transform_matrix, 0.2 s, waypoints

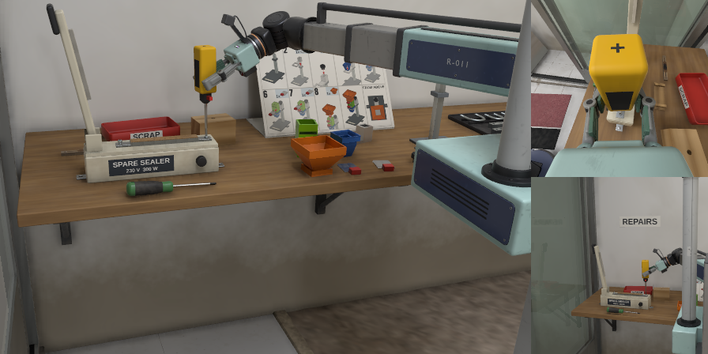R 625 498 978, -16 86 -47, 98 19 0, 41. Base. Camera -733 817 1296, 87 -31 -37, -32 -95 3
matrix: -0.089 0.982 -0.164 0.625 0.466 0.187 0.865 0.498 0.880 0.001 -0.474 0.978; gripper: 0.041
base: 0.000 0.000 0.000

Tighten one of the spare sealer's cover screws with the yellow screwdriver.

matrix: -0.084 0.985 -0.151 0.626 0.470 0.173 0.866 0.518 0.879 0.002 -0.477 0.996; gripper: 0.032
